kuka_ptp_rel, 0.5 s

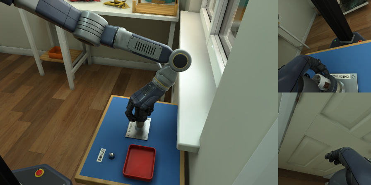R joints 1 34 -9 104 0 -101 8, 533 -162 1025, 0 0 -100, 100 0 0, 96, tips 15 -12 123, 21 106 124, 4 106 125, -13 107 122, -28 104 102. L joints 46 57 -61 37 72 -107 -140, 450 374 831, 0 0 -100, 61 79 0, 44, tips 15 -16 125, 24 -75 126, 6 -75 125, -10 -40 66, -22 -39 59. Torso joints 639. Base. Camera 674 -67 1325, -37 69 -62, 87 49 3

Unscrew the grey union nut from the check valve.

R: PTP_REL {A1 0.03, A2 -0.02, A3 0.02, A4 0.11, A5 0.02, A6 -0.07, A7 -0.03}
L: PTP_REL {A1 11.11, A2 -8.22, A3 6.80, A4 13.15, A5 -0.01, A6 7.97, A7 27.80}
L: GRIP(24.5)
L: SET_thumb({thumb_x 2.3, thumb_y -25.9, thumb_z -7.2})
L: SET_index({index_x -1.7, index_y 13.0, index_z -3.4})
L: SET_middle({middle_x 0.0, middle_y 11.7, middle_z -4.3})
L: SET_ring({ring_x 0.1, ring_y -0.3, ring_z -3.7})
L: SET_little({little_x 0.9, little_y -1.2, little_z -3.4})
